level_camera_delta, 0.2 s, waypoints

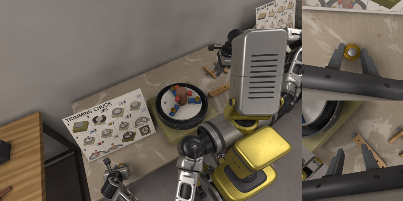R 295 658 653, -19 98 1, 8 1 100, 38. L -263 851 208, -11 81 58, 98 0 19, 36. Base. Camera 895, -10 80 59, 99 12 0

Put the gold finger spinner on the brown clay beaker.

R567514553500501479500 L534448579500501500490 B500500500
